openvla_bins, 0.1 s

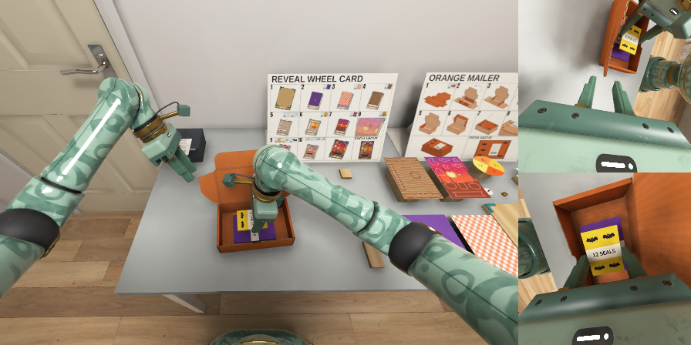R -11 121 570, -21 64 74, -11 -77 63, 58. L -179 0 545, 46 71 54, 11 56 -82, 30. Base. Head 0 51. Camera 593, 0 -63 -78

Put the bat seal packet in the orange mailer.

128 134 135 128 128 128 112 128 128 128 128 128 128 70 128 128 128 128 128
